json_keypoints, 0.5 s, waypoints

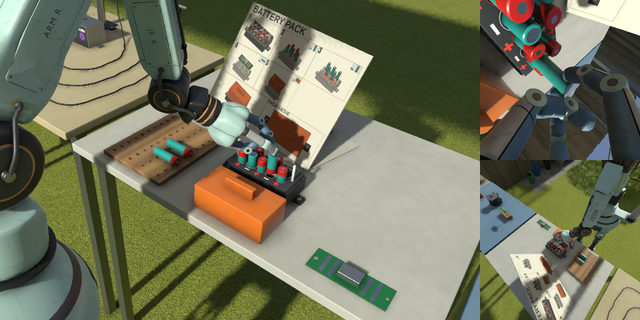R 463 -148 115, 56 -59 -58, 40 -41 82, 24, tips 0 28 103, 15 4 144, -15 5 145. Base. Camera -210 -535 662, 66 45 -60, 60 -80 6
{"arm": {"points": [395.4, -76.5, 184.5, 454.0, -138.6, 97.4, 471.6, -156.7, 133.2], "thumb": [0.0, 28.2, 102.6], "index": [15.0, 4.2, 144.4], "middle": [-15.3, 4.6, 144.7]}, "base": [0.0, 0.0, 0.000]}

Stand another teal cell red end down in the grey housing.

{"arm": {"points": [395.4, -76.7, 159.0, 457.1, -141.7, 77.9, 468.7, -153.7, 101.6], "thumb": [0.0, 28.2, 101.8], "index": [-3.5, 2.5, 135.6], "middle": [3.3, 2.9, 135.8]}, "base": [-0.2, -0.1, 0.000]}
